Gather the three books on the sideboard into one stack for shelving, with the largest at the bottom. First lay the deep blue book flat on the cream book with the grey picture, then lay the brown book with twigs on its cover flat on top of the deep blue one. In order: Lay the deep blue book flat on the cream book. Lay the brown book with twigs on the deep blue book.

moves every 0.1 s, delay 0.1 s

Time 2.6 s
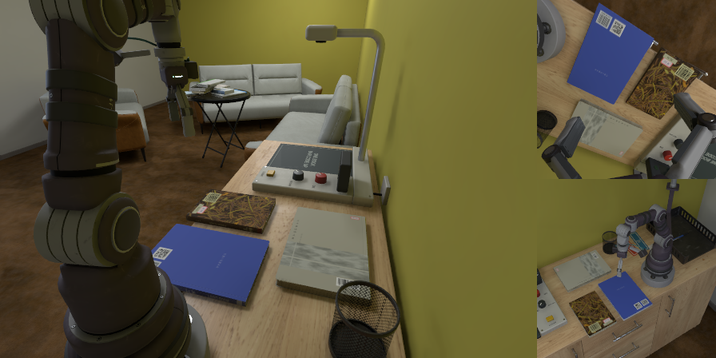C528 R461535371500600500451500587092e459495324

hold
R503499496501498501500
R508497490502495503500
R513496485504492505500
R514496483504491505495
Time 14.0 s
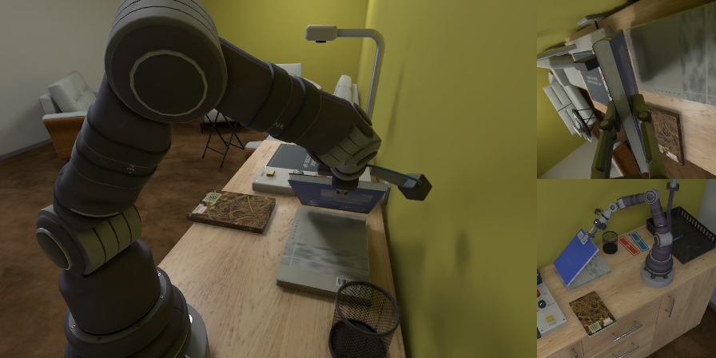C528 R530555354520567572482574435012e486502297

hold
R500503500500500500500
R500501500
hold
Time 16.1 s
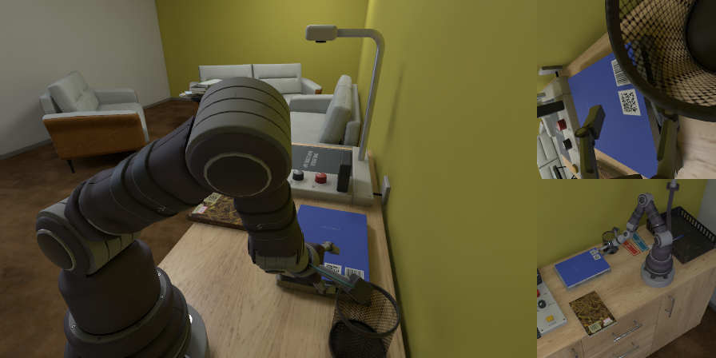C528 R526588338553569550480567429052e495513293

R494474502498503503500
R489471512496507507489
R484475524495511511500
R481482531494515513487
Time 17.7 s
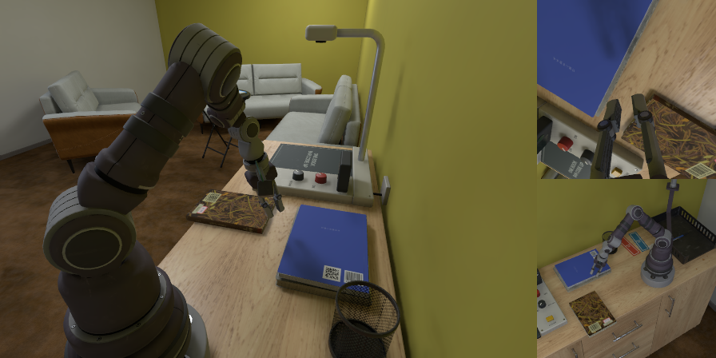C528 R501578372526595517413531461012e484506328

R473511533505520512500
R473511533505521511500
R472512532506521511500
R472512532507521511500
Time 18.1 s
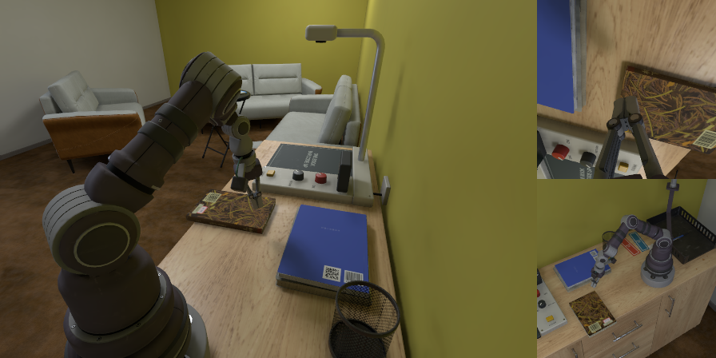C528 R492582383517597517403519484000e482513337

R473512532508521510500
R474512532508521509500
R475512530508520508500
R477510527507518507500
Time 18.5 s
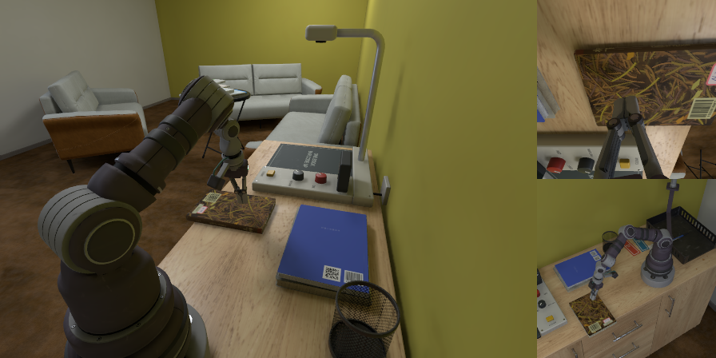C528 R482586394510597521401508510000e478520344

R484507518505512505500
R491503510503506503500
hold
hold
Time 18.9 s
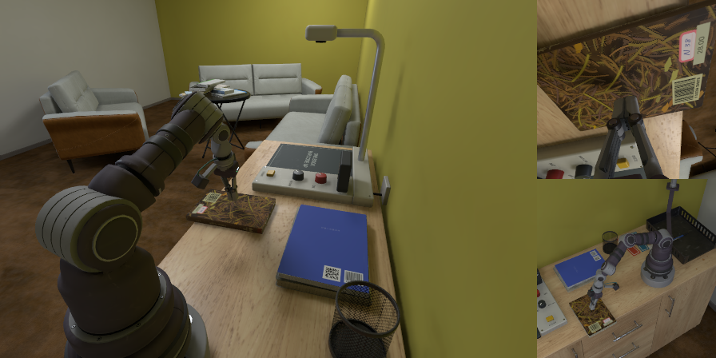C528 R476589401508596526404500526000e474525349

hold
hold
R501506500
R501512500
R500518500
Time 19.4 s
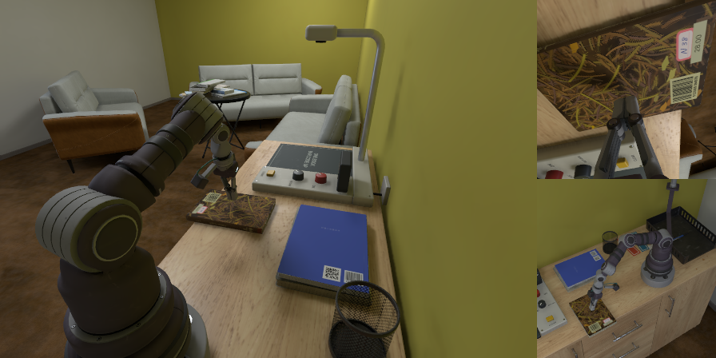C528 R476589401507596526404500527000e474525349

R499518499
R497513493499500500500
R495506485498500501500
R493502478497500501500
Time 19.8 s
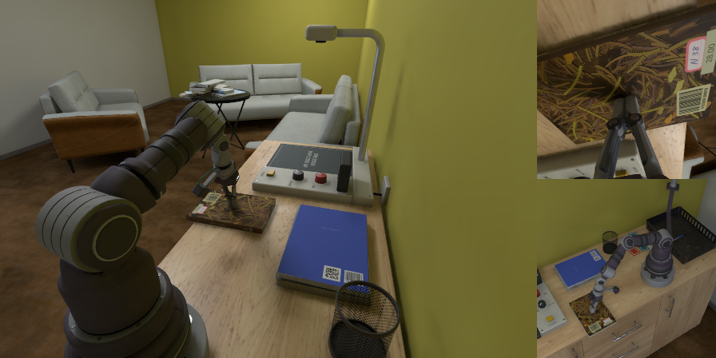C528 R476594401507596526404500527000e475528349

R491503472496500501500e515492490
R489503469495500501500
R488503465494500501500
R487503462493500502500
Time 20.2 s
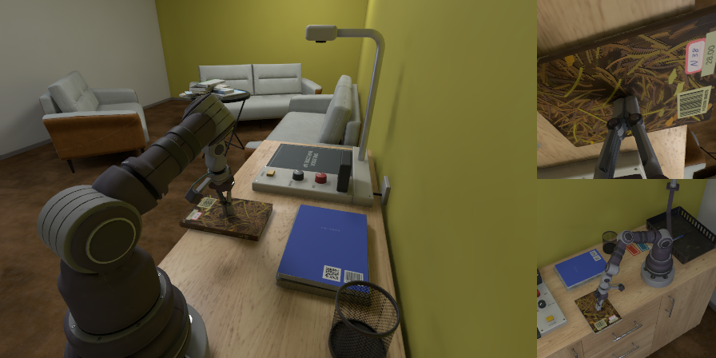C528 R473594393507597523404500527000e479525346

R486503459493500502500
R485503456493500502500
R484503453492500502500
R483503451492500502500
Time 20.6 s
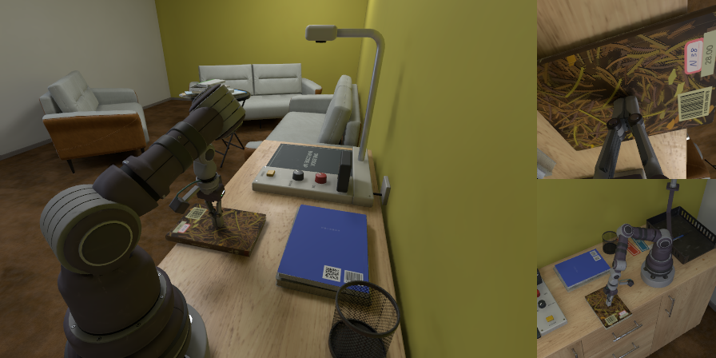C528 R469594381505598517404500527000e483521342

R483503450491500502500e509495490
R483503449491500502500
R484503450492500502500
R485503454493500502500
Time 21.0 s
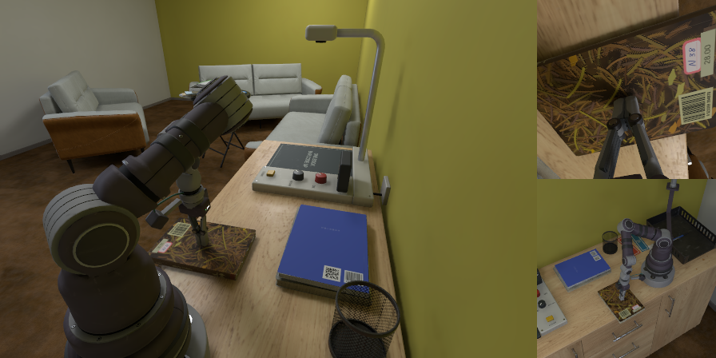C528 R463594364502600508404500527000e486518338

R487501460493500502500
R491492473
R494480484496501500510
R494467489496503496513
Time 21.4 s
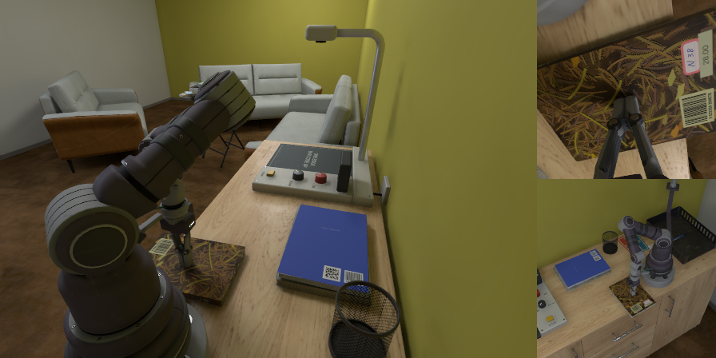C528 R459594351500600501404500527000e486516336

R492460489495505492528
R488457486494507489500e476472489
R486458483494508488540
R484461480496507489534
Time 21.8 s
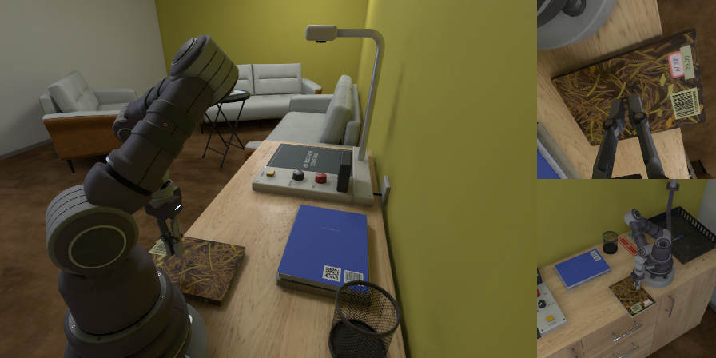C528 R456582347507600496405508532009e481507332

R484465479500505491539
R483475482505501492500
R482486487507498493500
R486494493506497495500e481489492
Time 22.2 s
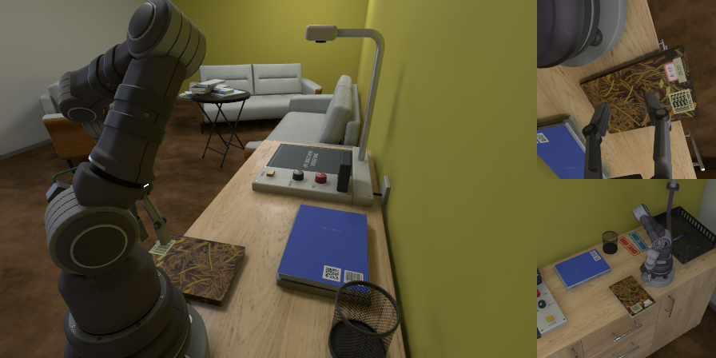C528 R451570341518598495409519537044e474500327

R492498497e483488484
Re485487477
Re485488475
Re484489476
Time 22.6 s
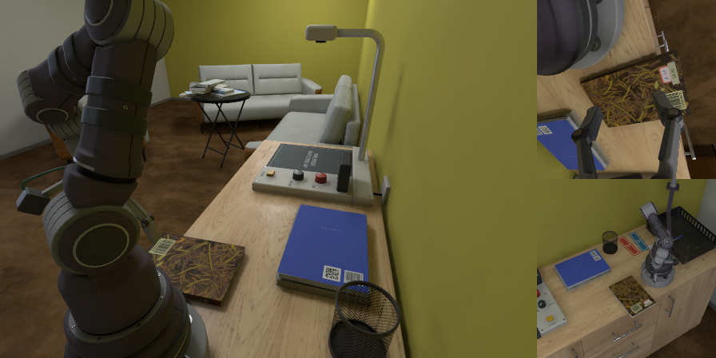C528 R447569339522597501409521536057e468496323

R500500500500500500504e483491477
R498501503500499499500e469492474
R495506506499499497500e445496472
R494510508498498495500e432503478
